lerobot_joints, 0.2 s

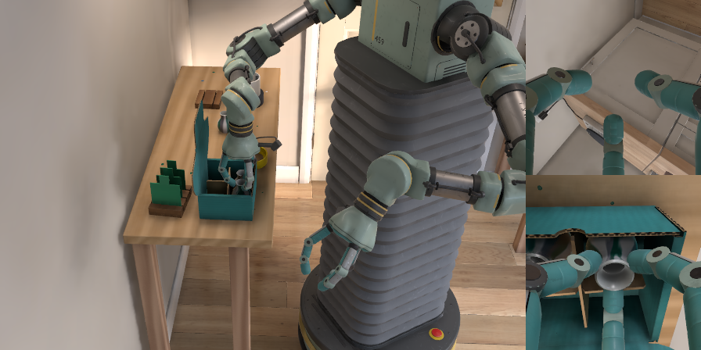R joints 55 23 -72 95 94 -112 73, 481 -75 88, 4 5 -100, 87 49 6, 24, tips 0 -19 146, 18 11 146, -18 10 146. L joints 30 64 -38 115 57 -77 72, 549 410 209, 68 9 -73, -73 -6 -69, 40, tips 0 28 146, 24 -14 146, -24 -14 146. Torso joints 484. Base. Camera 1021 1075 1042, -37 -71 -59, -89 46 0
{"right_j1.pos": 55.0, "right_j2.pos": 22.7, "right_j3.pos": -72.1, "right_j4.pos": 95.3, "right_j5.pos": 93.6, "right_j6.pos": -111.7, "right_j7.pos": 73.1, "right_grip.pos": 17, "right_thumb_x.pos": 0.0, "right_thumb_y.pos": -19.2, "right_thumb_z.pos": 146.4, "right_index_x.pos": 17.9, "right_index_y.pos": 10.6, "right_index_z.pos": 145.8, "right_middle_x.pos": -17.7, "right_middle_y.pos": 10.1, "right_middle_z.pos": 146.1, "left_j1.pos": 30.4, "left_j2.pos": 64.4, "left_j3.pos": -37.7, "left_j4.pos": 114.8, "left_j5.pos": 57.1, "left_j6.pos": -77.5, "left_j7.pos": 71.9, "left_grip.pos": 28, "left_thumb_x.pos": 0.0, "left_thumb_y.pos": 28.0, "left_thumb_z.pos": 146.4, "left_index_x.pos": 24.3, "left_index_y.pos": -13.9, "left_index_z.pos": 146.2, "left_middle_x.pos": -24.3, "left_middle_y.pos": -13.9, "left_middle_z.pos": 146.2, "t1.pos": 483.7, "forward.pos": 0.0, "left.pos": 0.0, "turn_left.pos": 0.0}

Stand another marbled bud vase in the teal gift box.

{"right_j1.pos": 53.4, "right_j2.pos": 22.3, "right_j3.pos": -71.9, "right_j4.pos": 93.9, "right_j5.pos": 91.0, "right_j6.pos": -110.0, "right_j7.pos": 71.2, "right_grip.pos": 7, "right_thumb_x.pos": 0.0, "right_thumb_y.pos": -10.4, "right_thumb_z.pos": 142.8, "right_index_x.pos": 7.7, "right_index_y.pos": 5.1, "right_index_z.pos": 141.1, "right_middle_x.pos": -7.4, "right_middle_y.pos": 3.4, "right_middle_z.pos": 141.1, "left_j1.pos": 30.3, "left_j2.pos": 64.4, "left_j3.pos": -37.7, "left_j4.pos": 114.9, "left_j5.pos": 57.0, "left_j6.pos": -77.5, "left_j7.pos": 71.9, "left_grip.pos": 28, "left_thumb_x.pos": 0.0, "left_thumb_y.pos": 28.0, "left_thumb_z.pos": 146.3, "left_index_x.pos": 24.7, "left_index_y.pos": -14.0, "left_index_z.pos": 146.3, "left_middle_x.pos": -24.7, "left_middle_y.pos": -14.0, "left_middle_z.pos": 146.3, "t1.pos": 483.8, "forward.pos": 0.0, "left.pos": 0.0, "turn_left.pos": 0.0}
